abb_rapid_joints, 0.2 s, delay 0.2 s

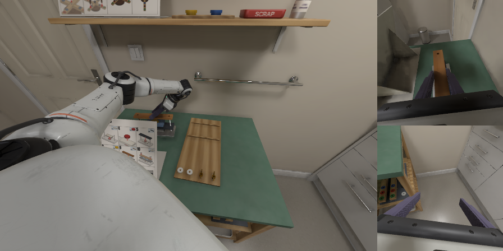R joints -30 18 20 121 -140 53 -21, 395 -357 790, 70 12 -71, 17 -99 0, 128. L joints 84 50 -106 56 -115 105 134, 433 608 929, -45 58 -68, 79 62 0, 39. Torso joints 401. Base. Head 42 42. Camera 132 56 1377, 55 50 -67, 67 -74 0
T_ROB_R: MoveAbsJ [-30.3,18.0,19.9,120.9,-140.1,52.5,-21.3], vmax, fine, tool0;
T_ROB_R: g_MoveTo 128.0;
T_ROB_L: MoveAbsJ [84.2,49.6,-105.6,55.6,-115.3,105.1,134.3], vmax, fine, tool0;
T_ROB_L: g_MoveTo 38.9;
Set_torso [401.0];
Set_base [0.0,0.0,0.0];
Set_head [42.0,42.0];

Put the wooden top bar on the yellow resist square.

T_ROB_L: MoveAbsJ [83.8,49.5,-105.6,55.4,-115.3,104.7,134.5], vmax, fine, tool0;
T_ROB_L: g_MoveTo 29.7;
Set_base [-0.1,0.1,0.0];
